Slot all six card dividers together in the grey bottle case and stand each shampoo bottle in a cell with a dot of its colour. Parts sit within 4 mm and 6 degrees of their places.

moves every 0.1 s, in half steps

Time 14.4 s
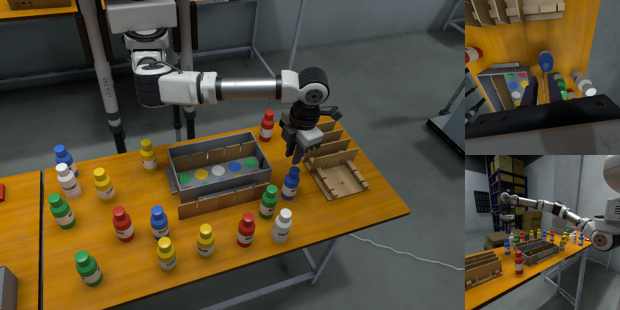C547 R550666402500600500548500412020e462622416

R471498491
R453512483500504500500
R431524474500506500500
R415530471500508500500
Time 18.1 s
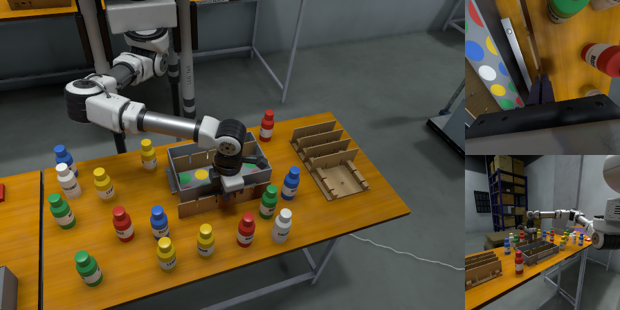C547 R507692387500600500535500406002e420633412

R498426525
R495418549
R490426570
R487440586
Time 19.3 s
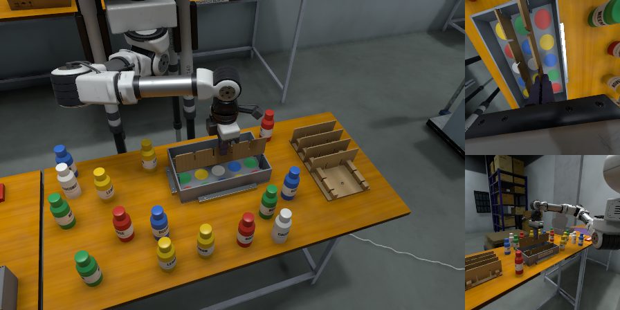C547 R503676414500600500534500406002e414626416

hold
hold
R500510500
R500520500
R500528500
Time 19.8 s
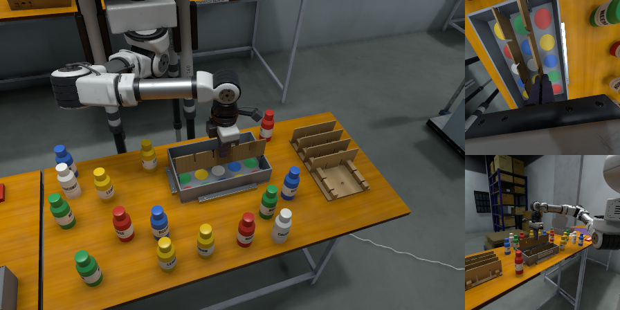C547 R504679414500600500535500406002e414627416

R500534500
R500544500
R500552500
R500548500
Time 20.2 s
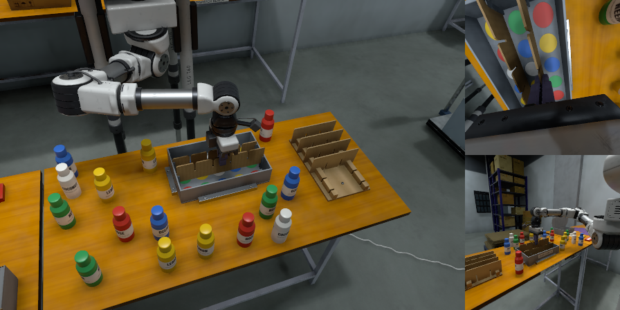C547 R503687414500600500535500406002e413631415

R500538500
R500526500
R500518500
R500510500
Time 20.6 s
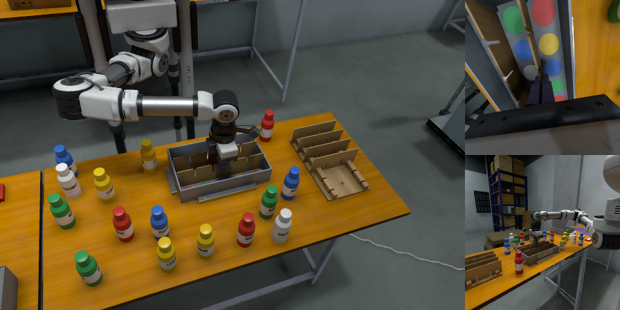C547 R503693414500600500535500406002e413634414

hold
hold
hold
hold
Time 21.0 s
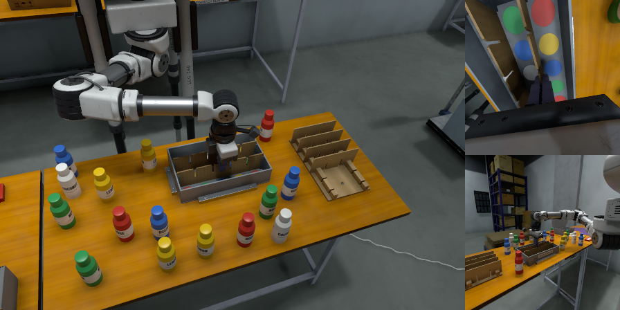C547 R503693414500600500535500406002e413634414

hold
hold
hold
hold
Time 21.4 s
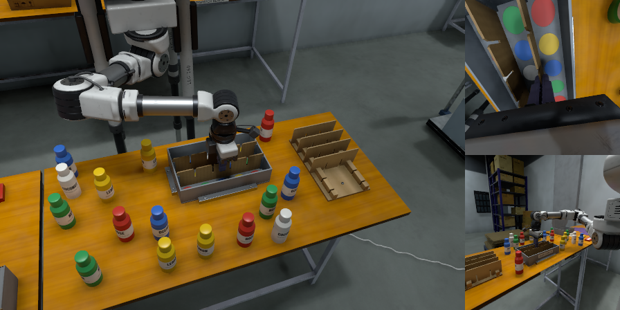C547 R503693414500600500535500406002e413634414

hold
R500500500
hold
hold
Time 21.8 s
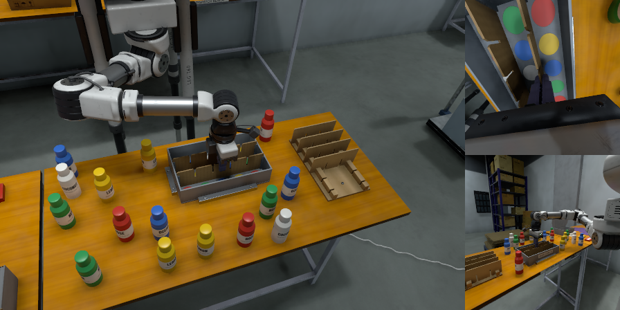C547 R503693414500600500535500406002e413634414

hold
R500500500500500500518
R500502500
hold
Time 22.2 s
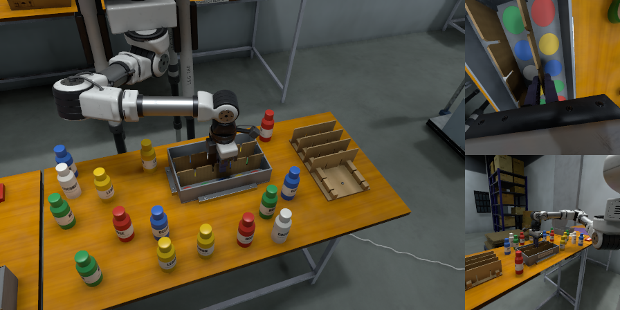C547 R503693414500600500535500406010e413634414

hold
hold
hold
hold
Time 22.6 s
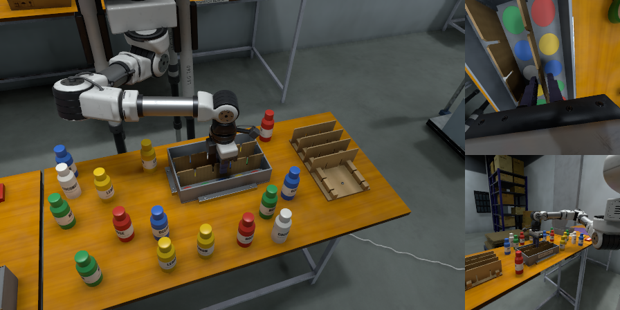C547 R503693414500600500535500406020e413634414

R500488500
R502474501
R510450501
R524432504
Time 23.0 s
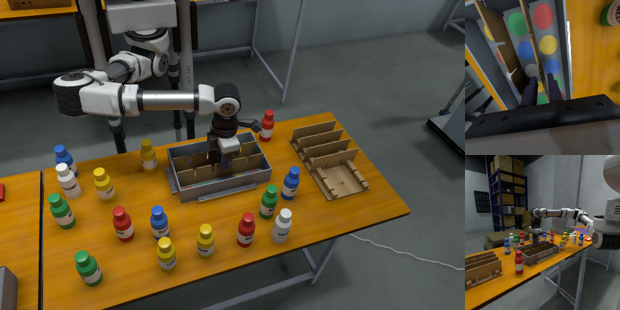C547 R505686415500600500535500406020e414631415

R551432510
R577444514500500500503
R596468516
R604488517
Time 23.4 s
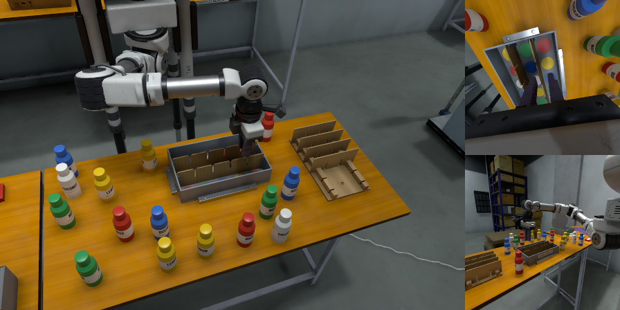C547 R521676417500600500534500406023e429625413

R608500518
R608502518
R608504518
R608504518501500498500
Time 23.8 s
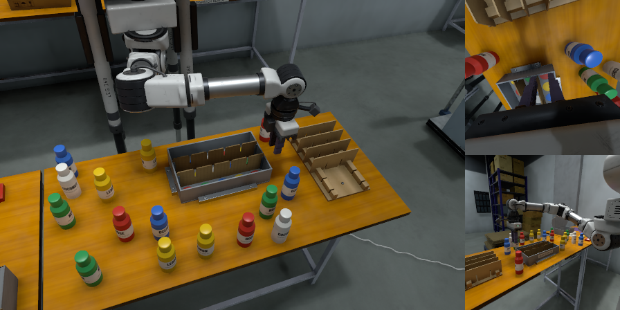C547 R541677420499600500534500406023e452624413

R608504518
R608504518
R608504518
R606502517
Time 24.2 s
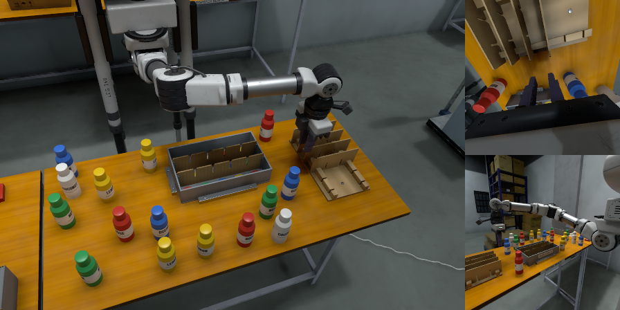C547 R567677425499600501534501406023e474626418

R606504515
R604504517
R592508515
R572510511
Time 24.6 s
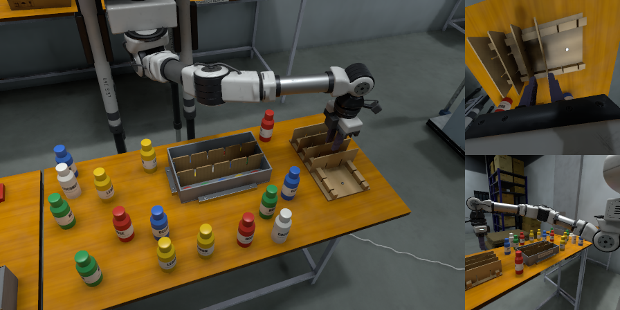C547 R587678428499600500534500406023e496630430

R545516504
R521522500
R507518498500500500500
hold
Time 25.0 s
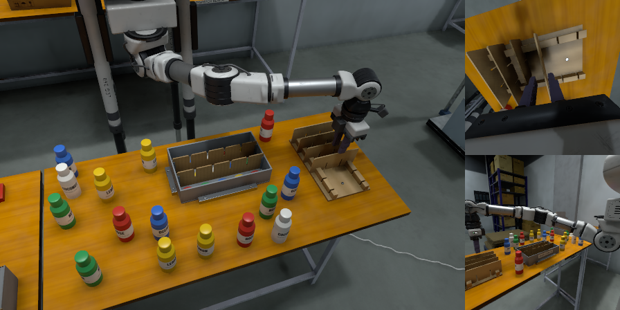C547 R591682428499600500534500406023e502633434

hold
hold
hold
R501510496
R502524494
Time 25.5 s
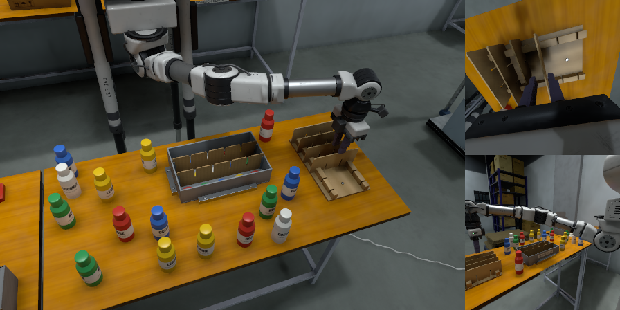C547 R591682428500600500534500406023e502633434

R502540494
R501548498
R500540500
R500526500
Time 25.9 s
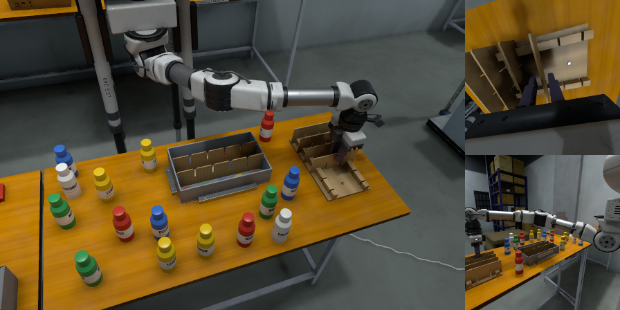C547 R592691428500600500534500406023e502637433

R501512498
hold
hold
R500500500500500500477
hold
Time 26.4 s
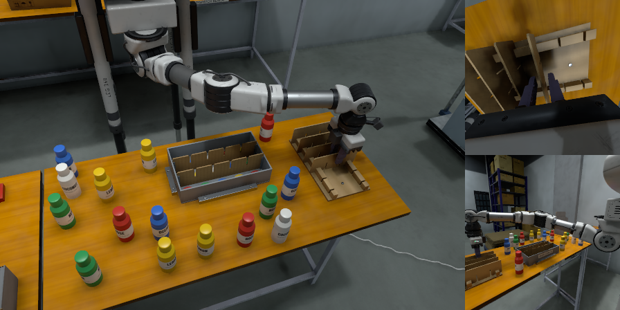C547 R592692428500600500534500406023e502638433

hold
hold
hold
hold
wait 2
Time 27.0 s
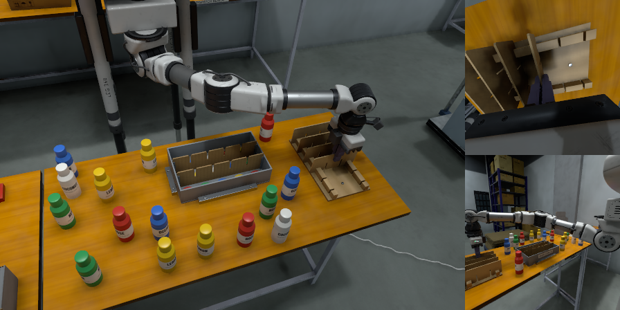C547 R592692428500600500534500406002e502638433

R500486500
R498470499
R496444501
R487426500500502500500
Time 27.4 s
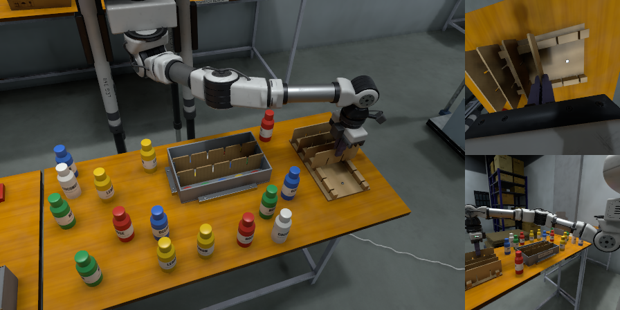C547 R591686427500600500534500406002e502635433

R467426498500514500500
R443444494500528500500
R427468491500538500500
R418484493502540501500
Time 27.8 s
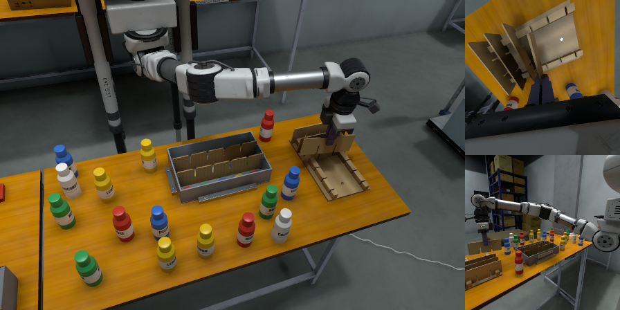C547 R581674426500600500518500402002e491627428

R416494492501540503500
R416494492501538503500
R415496492500538500500
R414496493500538500500
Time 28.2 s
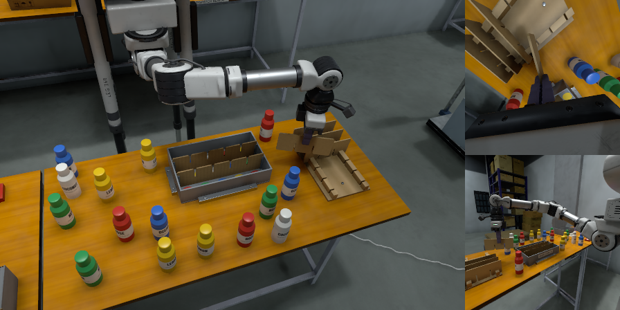C547 R563673425500600500490500401002e474622420

R414496493502540501500e419500472
R416496492501540503500e418510474
R415496490501538503500e420502481
R415496492500538500500
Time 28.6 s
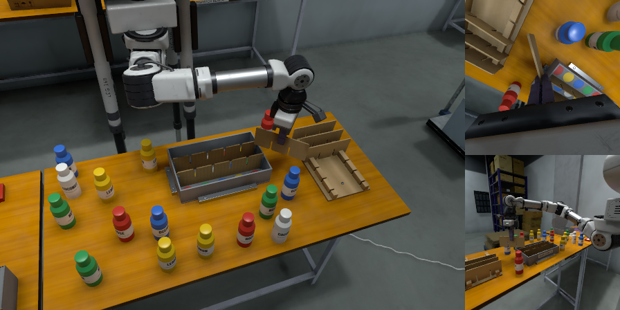C547 R543672423500600500459500409002e456622415

R416496492500538500500e416492494
R416496492501538503500e421516490
R417496490501538503500e420516493
R415496490500540500500e415502502
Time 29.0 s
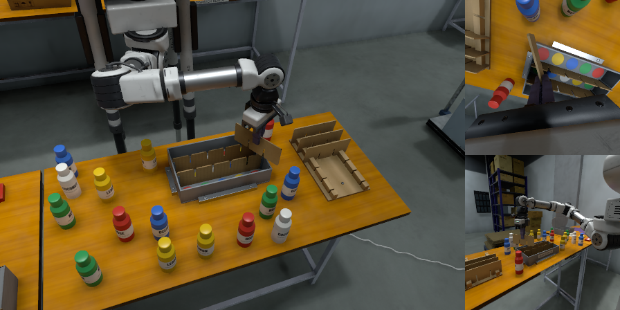C547 R526671421500600500435500424002e439623413

R415494492500540500500
R414494493502538501500
R416496492501538503500
R417498490499538502500
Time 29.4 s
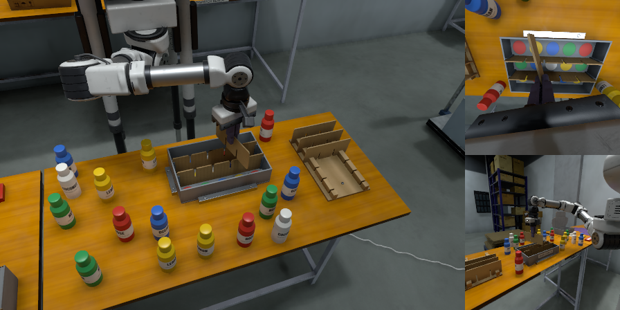C547 R508670420500600500416500445002e420621417

R421498491500536500500
R428502494500532500500
R453512495502524501500
R478520497501514503500
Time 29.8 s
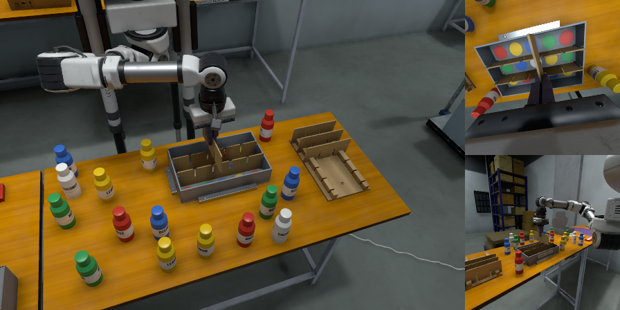C547 R495671419500600501407500464002e406620422

R492516499499506502500
R498506499
hold
hold
hold
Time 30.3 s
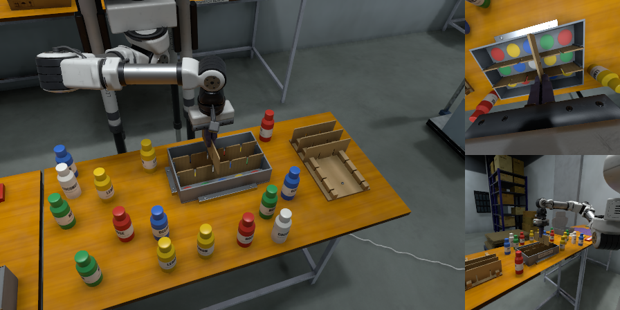C547 R495673418499600500406499465002e405620422

R501510498
R501518498
R501526498
R500528500
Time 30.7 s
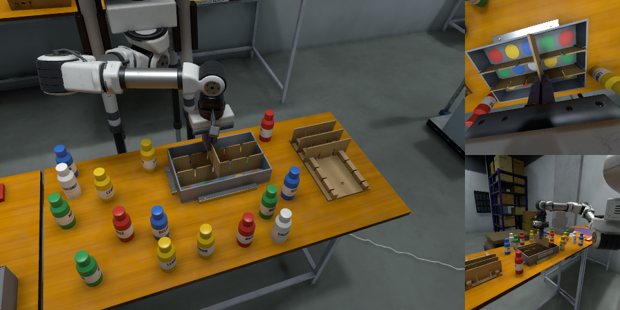C547 R495677418499600500406499465002e405622422

R500538500500502500500
R500546500
R500554500
R500556500
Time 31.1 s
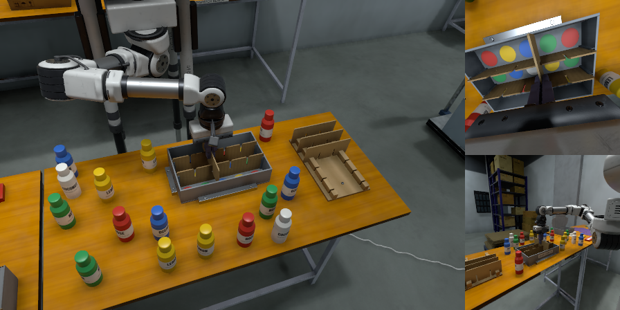C547 R495686418499600500406499466002e405625420

R498546499
R500534500
R500526500
R500520500
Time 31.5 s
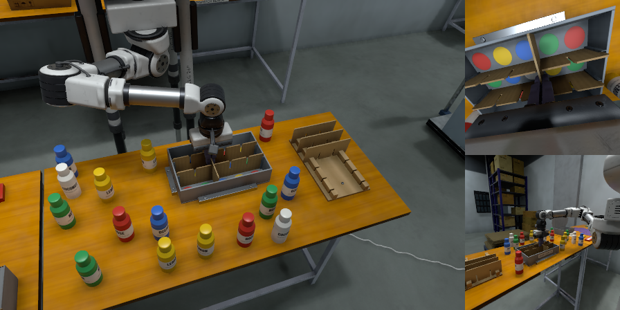C547 R495692418499600500406500466002e405628419

R500512500
hold
R501504498
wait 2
R500500500
hold
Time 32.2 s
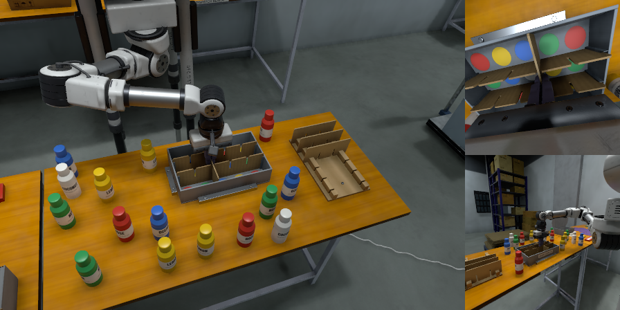C547 R495693418499600500406500466002e405628419

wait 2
R500502500500500500518
R501502498
hold
R501504498
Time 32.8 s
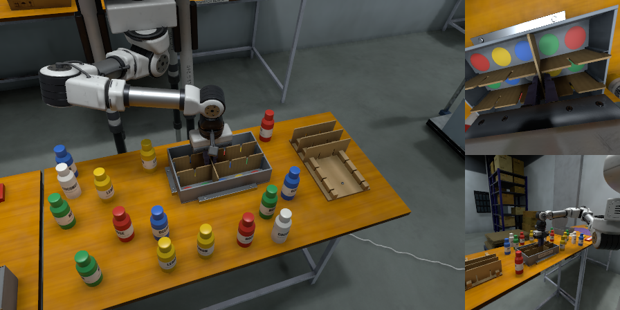C547 R495693418499600500406500466017e405628419

R500502500
hold
hold
hold
R500486500
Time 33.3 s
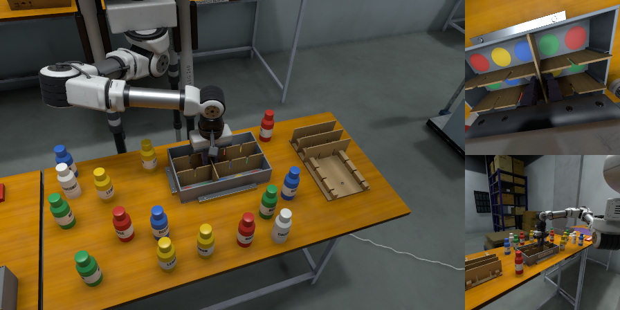C547 R495693418499600500406500466020e405628419

R500470500
R503444503
R510428507500496500500
R531430516500484500500
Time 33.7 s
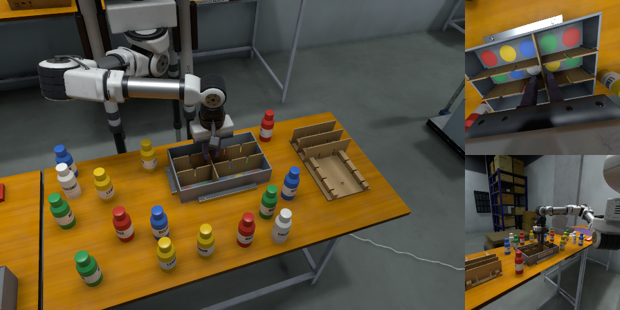C547 R496683419500600500406500465020e406624421

R551448525500472500503
R566474531500464500500
R571492535500462500500
R574500536500460500500
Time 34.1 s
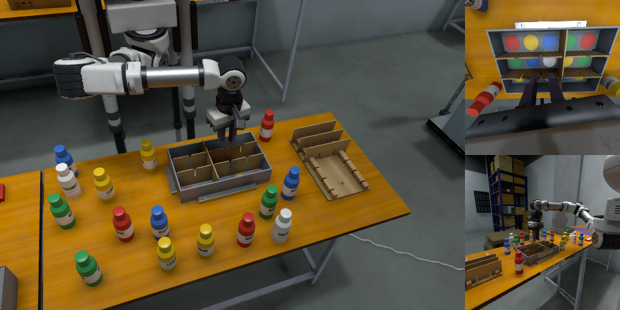C547 R506676424500600500415499447023e418621417

R574502536500460500500
R574502536501462498500
R574504538501462498500
R574502536500462500500e583514489
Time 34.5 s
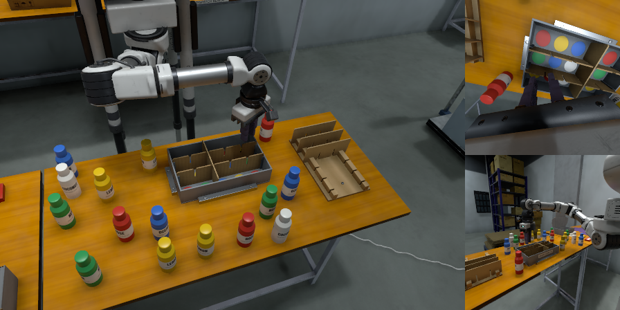C547 R522676431500600500433500425023e436622414

R574502536500462500500
R574502536500462500500
R574502538501462498500
R574502538501462498500
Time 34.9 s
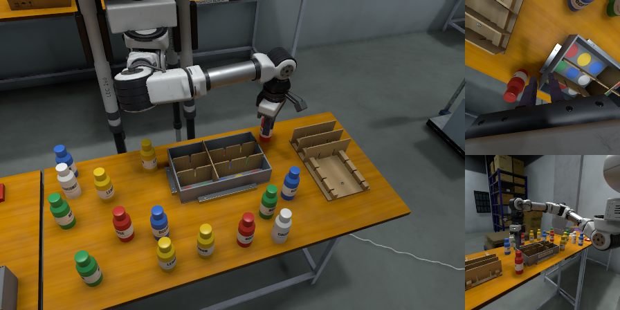C547 R539677440500600500460500408023e454624413

R574502536500460500500
R574502536500460500500
R574502536500462500500
R573502536501462498500
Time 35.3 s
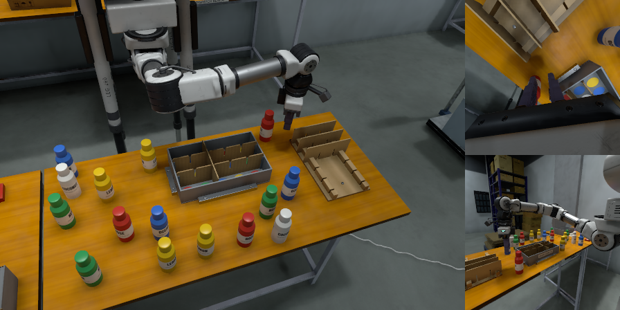C547 R553677447499600500484500401023e471626417

R573504536501462498500
R574504536501462498500
R574502536500462500500
R569504535498464499500
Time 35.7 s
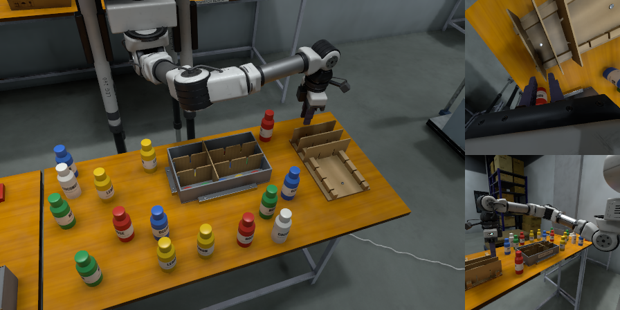C547 R570678455499600501515501401023e487629424

R562508530499466497500
R541516522501474498500
R522522511500484500500
hold
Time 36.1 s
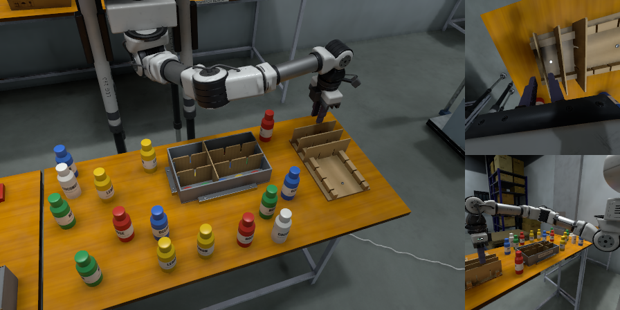C547 R580681460499600500534500406023e496632429

R502506501
hold
hold
hold
R499510497
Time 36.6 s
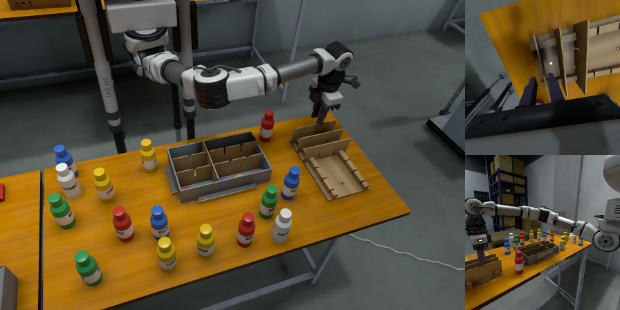C547 R580682460499600500534500406023e496632429

R499524496
R502540494
R503546497
R501540498
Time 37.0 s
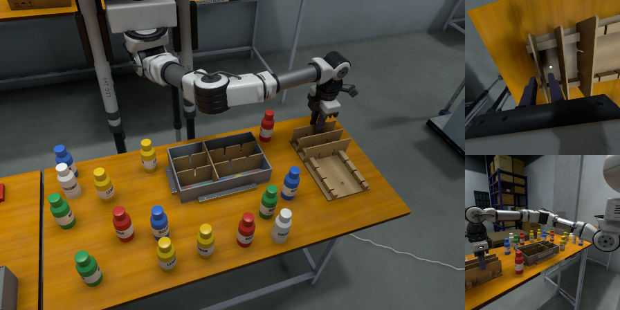C547 R580690459499600500534500406023e496635428

R500528500
hold
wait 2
R500500500500500500477
hold
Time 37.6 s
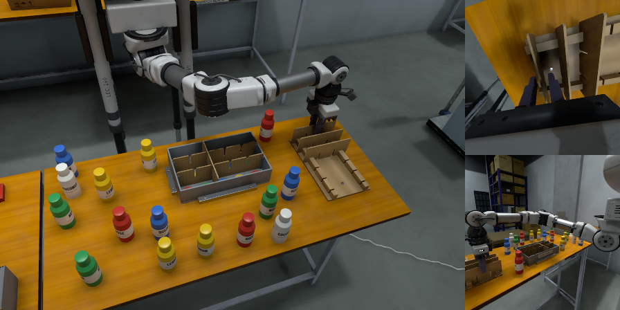C547 R580692459499600500534500406023e496637428

hold
hold
hold
hold
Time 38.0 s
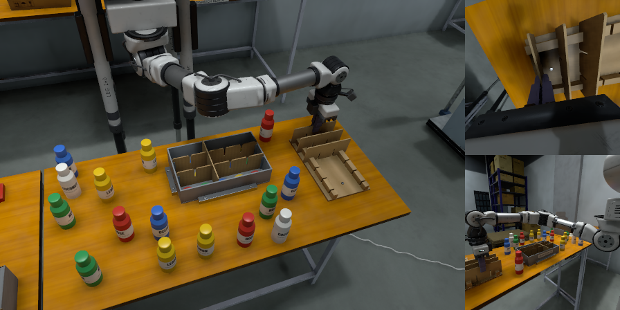C547 R580692459499600500534500406002e496637428

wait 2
R500486500
R498470499
R494444498
R491426495500502500500
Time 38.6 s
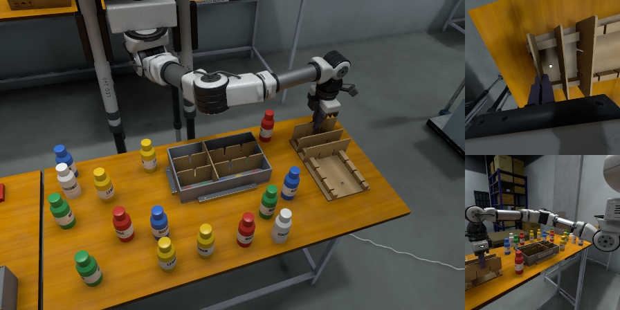C547 R580686459500600500534500406002e495634428

R482426490500510500500
R473440487500520500500
R464456480500530500500
R457468478500536500500
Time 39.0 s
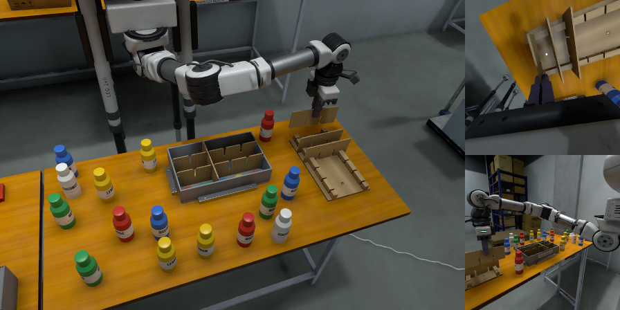C547 R575673456500600500522500402002e490627427

R452480474500540500500
R448488473502540501500
R448492471502538501500
R448498473499538502500e449496477
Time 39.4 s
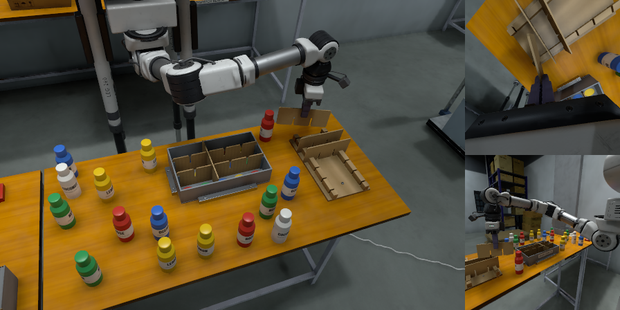C547 R565670451500600500497500400002e479623422

R448500473499538502500
R448500473500540500500
R447498470500540500500
R446500472500538500500
